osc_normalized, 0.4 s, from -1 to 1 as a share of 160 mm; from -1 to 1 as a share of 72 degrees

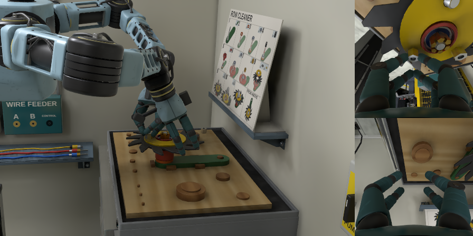R 450 -198 178, 42 0 -91, 0 100 0, 42, tips 19 -29 131, 19 29 131, -19 28 131, -19 -29 131. L 382 24 132, -21 -33 -92, 85 -53 0, 14, tips 19 13 131, 19 -16 131, -19 -7 128, -19 5 128. Base. Camera 217 -1198 563, 19 93 -30, 98 -19 4

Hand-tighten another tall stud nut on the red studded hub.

[0.000, 0.000, 0.000, 0.000, 0.000, 0.000, 0.26, 0.000, 0.000, 0.000, 0.000, 0.000, 0.000, 0.000, 0.000, 0.000, 0.000, 0.000, 0.000, 0.000, 0.000, 0.000, 0.000, 0.000, 0.000, 0.57, 0.001, 0.080, 0.020, 0.000, -0.095, 0.022, 0.000, -0.072, 0.020, 0.000, 0.068, 0.020, 0.000, 0.000, 0.000]
